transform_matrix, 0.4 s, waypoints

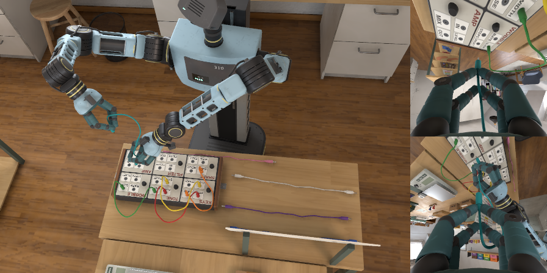R 479 -224 380, 25 62 -75, -93 37 0, 1, tips 19 -8 131, 19 10 131, -19 6 130, -19 -5 131. L 493 -185 188, 39 -65 -65, 86 50 1, 1, tips 19 7 130, 19 -11 131, -19 -6 131, -19 6 131. Base. Camera 965 296 1383, -45 -19 -87, -26 96 -8
right matrix: -0.271 -0.930 0.247 0.479 -0.695 0.367 0.618 -0.224 -0.666 -0.005 -0.746 0.380; gripper: 0.001; thumb: 0.019 -0.008 0.131; index: 0.019 0.010 0.131; middle: -0.019 0.006 0.130; ring: -0.019 -0.005 0.131
left matrix: -0.318 0.863 0.392 0.493 0.566 0.505 -0.652 -0.185 -0.761 0.015 -0.649 0.188; gripper: 0.001; thumb: 0.019 0.007 0.130; index: 0.019 -0.011 0.131; middle: -0.019 -0.006 0.131; ring: -0.019 0.006 0.131
base: 0.000 0.000 0.000

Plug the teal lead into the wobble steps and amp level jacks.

right matrix: -0.398 -0.845 0.356 0.453 -0.636 0.534 0.557 -0.242 -0.661 -0.004 -0.750 0.270; gripper: 0.000; thumb: 0.019 0.001 0.127; index: 0.019 -0.004 0.125; middle: -0.019 -0.004 0.125; ring: -0.019 0.006 0.125
left matrix: -0.561 0.760 0.328 0.530 0.629 0.649 -0.428 -0.206 -0.538 -0.034 -0.842 0.158; gripper: 0.000; thumb: 0.019 -0.001 0.127; index: 0.019 0.002 0.126; middle: -0.019 0.008 0.124; ring: -0.019 -0.008 0.124
